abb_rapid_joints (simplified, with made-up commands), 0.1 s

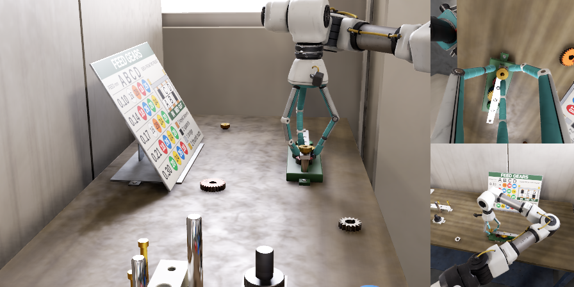R joints 72 95 -56 122 -82 99 -89, 340 -393 968, 1 0 -100, 47 -88 0, 37, tips 0 -25 200, 21 12 199, -21 14 199. Torso joints 294. Base. Camera 1200 430 1324, -57 -77 -28, -80 60 -1
MoveAbsJ [72.5,94.8,-55.7,122.5,-82.2,98.9,-89.3], v10, fine, tool0;
g_MoveTo 37.0;
Set_thumb [0.0,-25.0,199.9];
Set_index [21.5,12.1,199.1];
Set_middle [-20.7,14.0,199.1];
Set_torso [293.6];
Set_base [0.0,0.0,0.0];

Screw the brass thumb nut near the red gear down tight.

MoveAbsJ [72.5,94.8,-55.7,122.5,-82.2,98.9,-89.1], v10, fine, tool0;
g_MoveTo 35.4;
Set_thumb [0.0,-22.0,199.4];
Set_index [19.5,11.1,199.1];
Set_middle [-19.9,11.6,199.1];
Set_base [-0.1,0.1,0.0];
